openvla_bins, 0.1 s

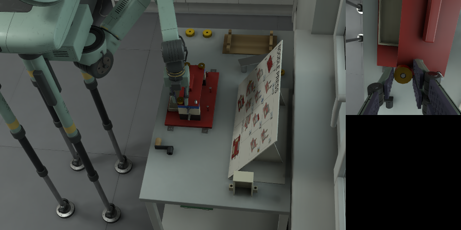R 26 -61 1828, 11 59 80, 99 -2 -12, 29. Base. Camera 1560, -11 -59 -80

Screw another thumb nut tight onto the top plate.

128 128 128 132 149 156 33 128 128 128
